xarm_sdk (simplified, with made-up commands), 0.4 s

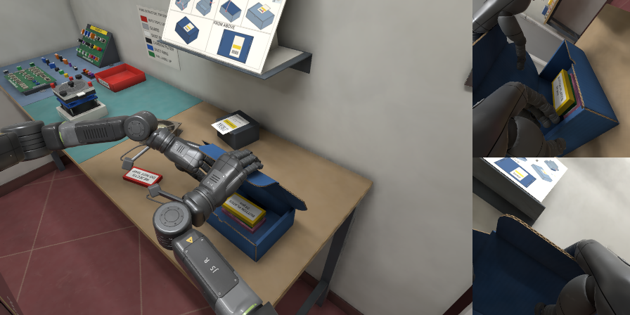R 550 -61 178, 82 1 -57, 57 -1 82, 34, tips 15 18 125, 21 67 125, 5 67 124, -13 70 121, -27 77 109. L 533 65 80, 37 -23 -90, -5 96 -26, 22, tips 16 -27 125, 21 -63 126, 4 -65 126, -13 -69 121, -27 -61 109. Base. Camera 166 -395 643, 56 52 -64, 66 -75 -3
right.set_servo_cartesian([550.5, -60.9, 177.6, 124.9, -1.1, 90.1])
right.set_gripper_position(304)
right.move_thumb(14.7, 17.8, 124.7)
right.move_index(21.2, 67.4, 124.7)
right.move_middle(4.5, 66.7, 124.2)
right.move_ring(-12.6, 70.3, 121.4)
right.move_little(-27.1, 76.9, 109.5)
left.set_servo_cartesian([533.0, 65.0, 80.1, -163.7, 20.1, -171.0])
left.set_gripper_position(193)
left.move_thumb(15.5, -27.3, 125.0)
left.move_index(21.4, -63.1, 125.6)
left.move_middle(4.4, -65.2, 126.0)
left.move_ring(-12.7, -68.7, 121.4)
left.move_little(-27.2, -61.1, 109.3)
base.move(0.0, 0.0, 0.0)

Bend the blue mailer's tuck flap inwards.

right.set_servo_cartesian([539.6, -99.1, 181.6, 131.8, -8.0, 91.4])
right.set_gripper_position(369)
right.move_thumb(14.6, 19.3, 124.7)
right.move_index(21.0, 74.7, 125.7)
right.move_middle(3.4, 77.2, 125.5)
right.move_ring(-12.6, 75.1, 121.8)
right.move_little(-27.1, 77.3, 109.5)
left.set_servo_cartesian([545.2, 87.2, 113.5, -162.8, 8.8, -159.1])
left.set_gripper_position(357)
left.move_thumb(15.4, -19.2, 124.0)
left.move_index(21.4, -74.0, 125.5)
left.move_middle(4.4, -74.5, 125.0)
left.move_ring(-12.2, -75.5, 121.5)
left.move_little(-28.0, -77.6, 108.7)
base.move(-0.2, 0.0, 0.0)
